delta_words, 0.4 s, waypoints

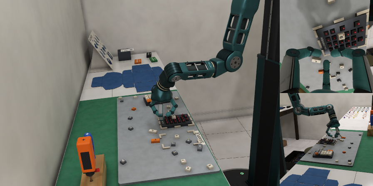R 51 607 1109, 0 100 0, 74 0 -67, 28, tips 0 -23 138, 19 11 137, -19 11 138. Base. Camera 663, -4 39 92, 100 9 0

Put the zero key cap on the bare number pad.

R left 58 down 6 near 42 ccw 14 close 1t500501499i500500500m500500499 B500500500
